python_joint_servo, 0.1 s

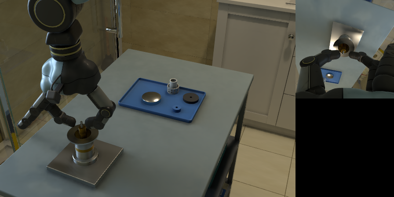R joints -18 48 5 87 -6 48 6, 756 266 954, -4 -3 -100, 94 33 -4, 22, tips 0 -24 157, 30 123 158, 0 21 160, -30 123 158. Torso joints 577. Camera 289 726 1462, 44 -70 -57, -85 -53 0
arm.servo_j([-0.314, 0.831, 0.083, 1.517, -0.100, 0.842, 0.101])
arm.gripper.move(0.022)
arm.move_thumb(0.000, -0.024, 0.157)
arm.move_index(0.030, 0.123, 0.158)
arm.move_middle(0.000, 0.021, 0.160)
arm.move_ring(-0.030, 0.123, 0.158)
torso.move(0.577)

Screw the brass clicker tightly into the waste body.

arm.servo_j([-0.260, 0.836, 0.177, 1.519, -0.214, 0.850, -0.238])
arm.move_index(0.030, 0.126, 0.156)
arm.move_ring(-0.030, 0.126, 0.156)
